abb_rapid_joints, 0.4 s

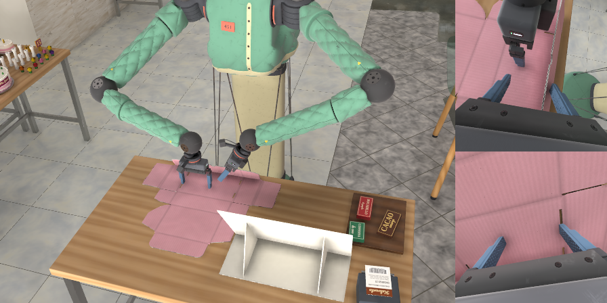R joints 57 35 -88 107 58 -82 74, 633 -57 15, 0 0 -100, 0 -100 0, 110. L joints 78 46 -115 117 70 -32 -15, 598 59 68, 6 -55 -83, -100 -1 -6, 80. Torso joints 796. Base. Camera 2028 634 1346, -74 -29 -61, -32 95 -6
T_ROB_R: MoveAbsJ [56.7,35.0,-87.5,107.4,58.3,-82.3,74.1], vmax, fine, tool0;
T_ROB_R: g_MoveTo 109.5;
T_ROB_L: MoveAbsJ [78.5,45.5,-115.2,117.4,70.4,-31.6,-15.0], vmax, fine, tool0;
T_ROB_L: g_MoveTo 80.3;
Set_torso [796.3];
Set_base [0.0,0.0,0.0];

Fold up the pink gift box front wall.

T_ROB_R: MoveAbsJ [56.2,34.9,-87.9,106.8,57.9,-81.6,73.6], vmax, fine, tool0;
T_ROB_R: g_MoveTo 110.0;
T_ROB_L: MoveAbsJ [78.3,47.5,-115.8,123.5,62.8,-39.5,-7.3], vmax, fine, tool0;
T_ROB_L: g_MoveTo 80.0;
Set_torso [795.4];
Set_base [-0.1,-0.1,0.0];
